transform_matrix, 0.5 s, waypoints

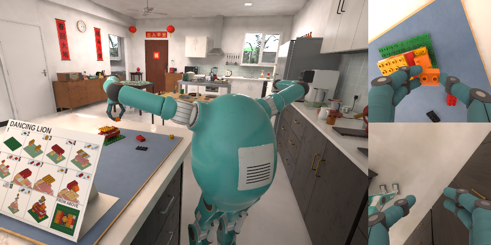R 363 -661 120, -1 -1 -100, -4 -100 1, 45, tips 0 -32 146, 12 30 146, -12 31 147. L 502 505 138, -1 0 -100, 34 -94 -1, 25, tips 0 22 144, 12 -20 146, -12 -20 146. Base. Camera -742 542 502, 88 -36 -31, -36 -93 4
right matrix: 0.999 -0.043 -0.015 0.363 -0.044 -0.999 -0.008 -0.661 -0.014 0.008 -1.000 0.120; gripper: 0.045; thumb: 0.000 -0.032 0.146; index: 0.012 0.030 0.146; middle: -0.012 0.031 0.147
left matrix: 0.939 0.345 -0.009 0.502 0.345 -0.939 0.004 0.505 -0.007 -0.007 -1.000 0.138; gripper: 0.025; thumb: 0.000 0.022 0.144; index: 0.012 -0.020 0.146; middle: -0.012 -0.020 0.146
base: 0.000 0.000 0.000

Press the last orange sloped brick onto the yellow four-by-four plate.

right matrix: 0.999 -0.043 -0.015 0.362 -0.044 -0.999 -0.008 -0.661 -0.014 0.008 -1.000 0.120; thumb: 0.000 -0.031 0.146
left matrix: 0.976 -0.219 -0.011 0.480 -0.219 -0.976 0.004 0.540 -0.011 -0.002 -1.000 0.134; gripper: 0.010; thumb: 0.000 -0.005 0.132; index: 0.012 0.003 0.136; middle: -0.012 0.002 0.137
